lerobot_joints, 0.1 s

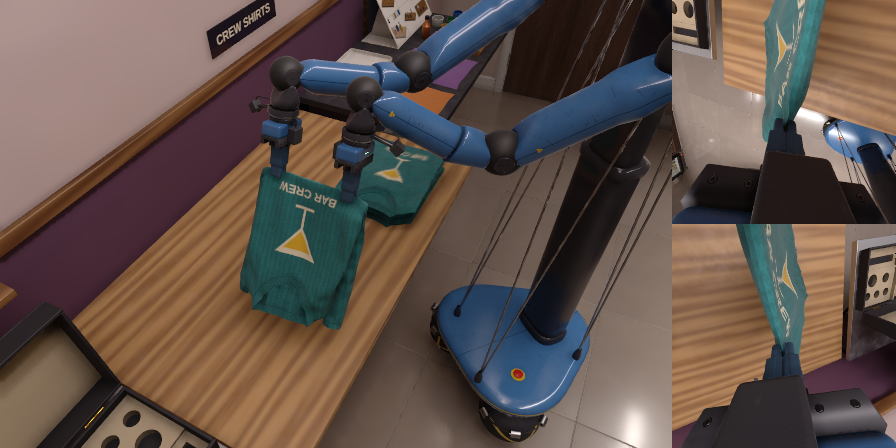R joints -2 57 52 12 -93 -126, 774 -143 395, 25 21 -94, 71 62 33, 5. L joints -27 46 74 -19 -111 -30, 653 -1 391, 25 21 -94, -71 -62 -33, 4. Torso joints 838. Base. Camera 953 796 1144, -23 -67 -70, -94 35 -3
{"right_j1.pos": -2.3, "right_j2.pos": 57.3, "right_j3.pos": 51.8, "right_j4.pos": 11.7, "right_j5.pos": -93.5, "right_j6.pos": -126.4, "right_grip.pos": 5, "left_j1.pos": -27.2, "left_j2.pos": 45.9, "left_j3.pos": 74.1, "left_j4.pos": -19.0, "left_j5.pos": -111.2, "left_j6.pos": -30.0, "left_grip.pos": 5, "t1.pos": 838.1, "forward.pos": 0.0, "left.pos": 0.0, "turn_left.pos": 0.0}

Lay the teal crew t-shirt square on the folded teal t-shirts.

{"right_j1.pos": -0.4, "right_j2.pos": 52.5, "right_j3.pos": 61.3, "right_j4.pos": 12.3, "right_j5.pos": -98.8, "right_j6.pos": -127.1, "right_grip.pos": 0, "left_j1.pos": -30.0, "left_j2.pos": 44.6, "left_j3.pos": 76.6, "left_j4.pos": -19.5, "left_j5.pos": -113.3, "left_j6.pos": -28.0, "left_grip.pos": 0, "t1.pos": 838.3, "forward.pos": -0.3, "left.pos": -0.3, "turn_left.pos": 0.0}
